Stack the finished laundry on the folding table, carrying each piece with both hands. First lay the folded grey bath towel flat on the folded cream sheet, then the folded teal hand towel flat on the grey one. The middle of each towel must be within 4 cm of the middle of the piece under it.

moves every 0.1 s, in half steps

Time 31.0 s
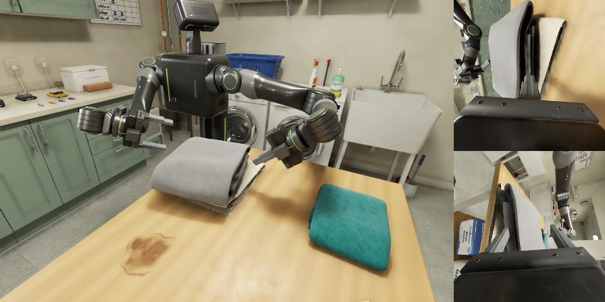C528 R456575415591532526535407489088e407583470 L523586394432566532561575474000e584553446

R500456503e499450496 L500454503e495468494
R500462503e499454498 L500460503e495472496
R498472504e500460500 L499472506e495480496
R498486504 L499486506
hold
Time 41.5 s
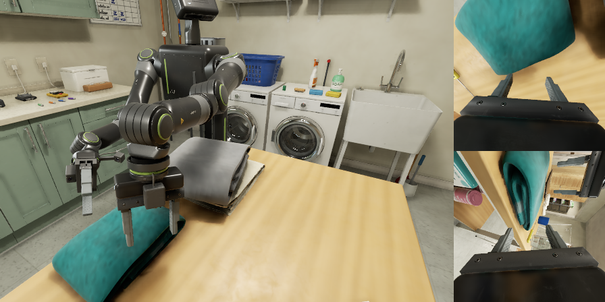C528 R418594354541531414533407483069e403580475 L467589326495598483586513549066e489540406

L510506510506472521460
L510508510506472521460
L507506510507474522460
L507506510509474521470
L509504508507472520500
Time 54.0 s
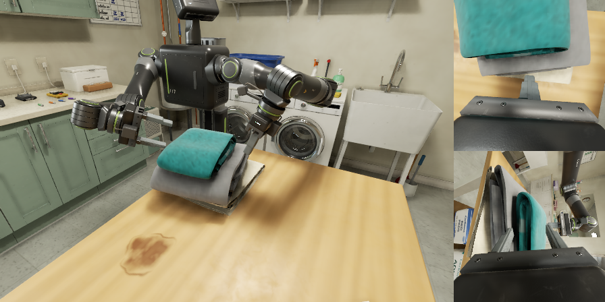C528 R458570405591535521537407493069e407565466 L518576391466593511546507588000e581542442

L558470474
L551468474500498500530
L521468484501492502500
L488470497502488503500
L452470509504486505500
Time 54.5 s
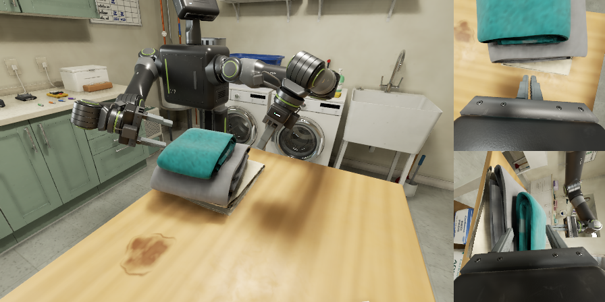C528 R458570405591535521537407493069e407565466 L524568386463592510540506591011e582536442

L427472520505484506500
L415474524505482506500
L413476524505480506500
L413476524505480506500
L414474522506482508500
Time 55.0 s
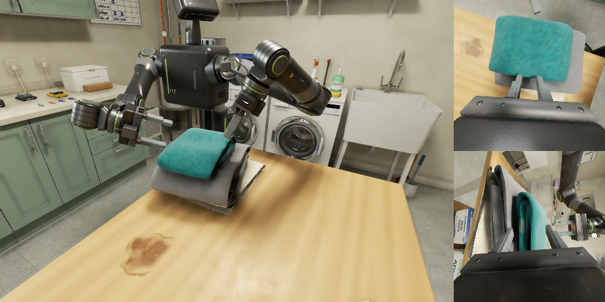C528 R458570405591535521537407493069e407565466 L501562392456590507523503597030e573546433

L414476522506482508500
L417480523505482506500
L430492520502484506500
L445508517502488506500
L468522511502494503500
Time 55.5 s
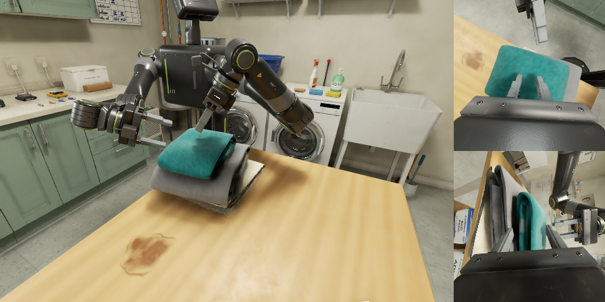C528 R458570405591535521537407493069e407565466 L482561396451587504509501600030e558558423

L486530508501498502500
L495528504
L498520504
hold
L500500503
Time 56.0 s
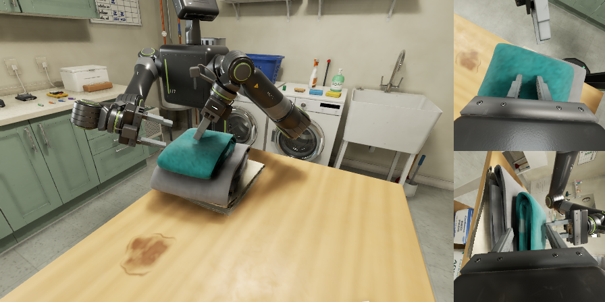C528 R458570405591535521537407493069e407565466 L481566397450587504509500600030e557563425

hold
hold
hold
L500502503
L500506503
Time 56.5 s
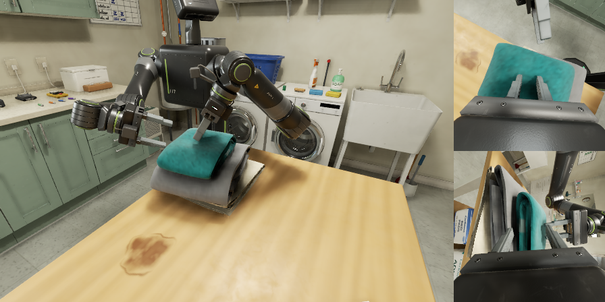C528 R458570405591535521537407493069e407565466 L481567396450587504509500600030e557564425

L498508504
L499506506
L502508509
L505510516
L511508527
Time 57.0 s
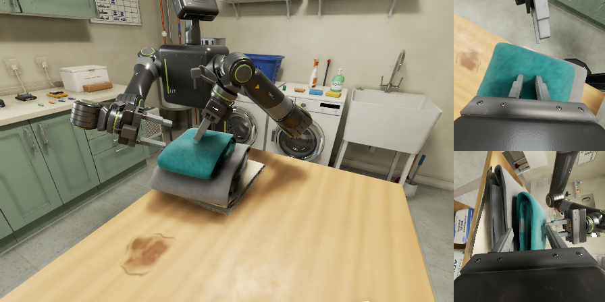C528 R458570405591535521537407493069e407565466 L481567397450586503508501600027e558563426

L516508538
R500496507 L519508541
L519506541
L517506535
L513506528
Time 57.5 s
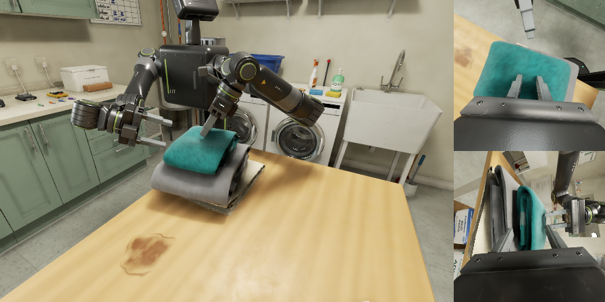C528 R458570405591535521537407493069e407565466 L485567404450586503508501600030e569556431

L507506520
R501498504
hold
hold
L503504508
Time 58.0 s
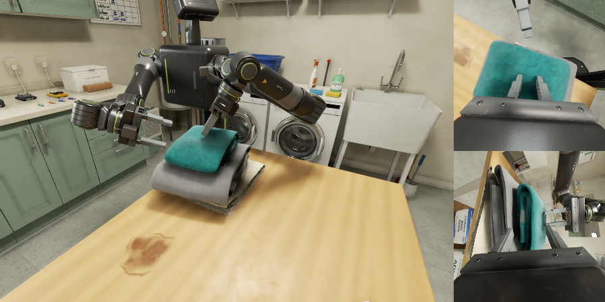C528 R458570405591535521537407493069e407565466 L485567406450586503508501600029e570554432

R499492506e499488498 L503498508e493506498
R499480506e499476498 L503488508e493496498
R499468506e498462497 L500472507e493482498
R499458506e498454497 L499458506e492470496
R498450504e498450497 L500448503e492462493
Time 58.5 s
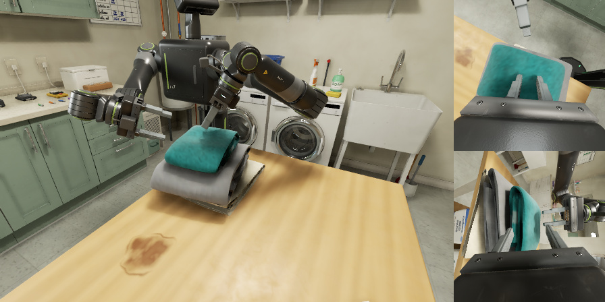C528 R458562405591535521537407493069e407559466 L486560406450587504509500600030e570549432

R498454504e498452497 L500452503e494466495
R499460506e498454497 L500460503e495470496
R499460506e499454498 L500462503e494470499
R501458504e499452498 L500460503e496468498
R499460506e499454498 L500460503e496468498
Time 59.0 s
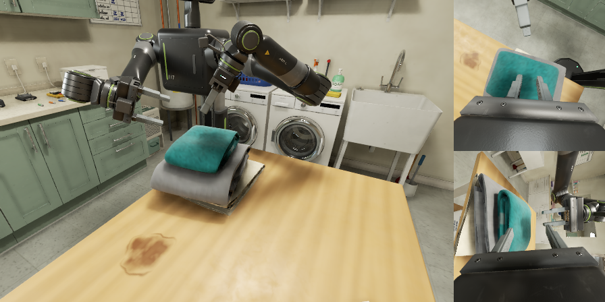C528 R458550405591535521537407493069e407548466 L486549406450587504509500600030e570538432

R499460506e499454498 L500458503e496468498
R499462506e499454498 L500460503e496470498
R499460506e498452497 L498462504e496470498
R499456506e498450497 L499458506e496466498
R498456504e498450497 L501456504e496466498
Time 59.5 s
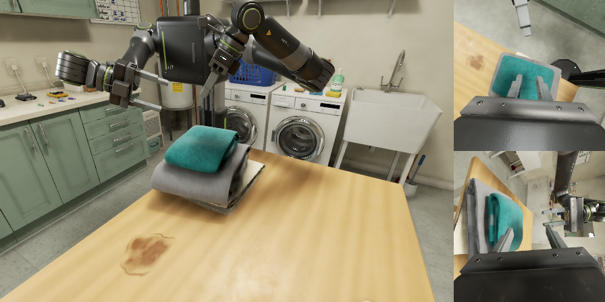C528 R458539405591535521537407493069e407537466 L486538406450587504509500600030e570527432

R498462504e498454497 L500460503e496470498
R499462506e499456498 L500462503e494472499
R501462504e500454497 L500462503e496470498
R501462504e500454497 L501462504e496470498
R499466506e499458498 L501466504e494474499
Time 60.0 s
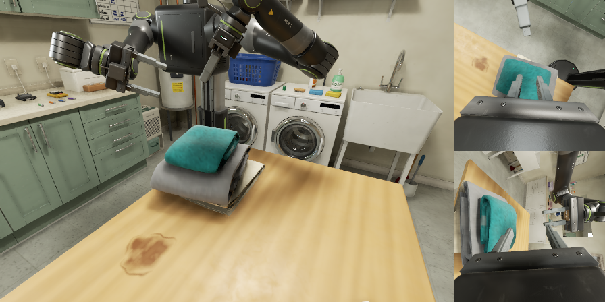C528 R458529405591535521537407493069e407527466 L486528406451587504509500600030e570516432

R499476506e499460498 L498476504e496480501
R499488506e499472498 L498488504e494492502
hold
hold
hold
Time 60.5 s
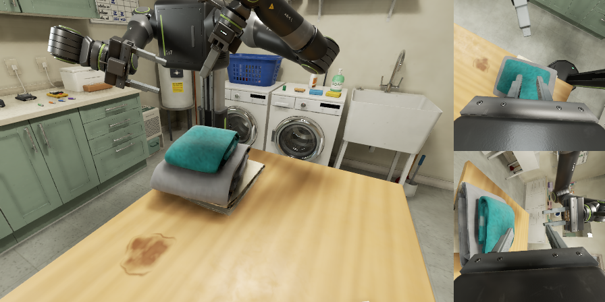C528 R458527405591535521537407493069e407523466 L486526406450587504509500600030e570513433

hold
L508506504
L518516507500502497520
L534532509499506496500
L547548509498508494500
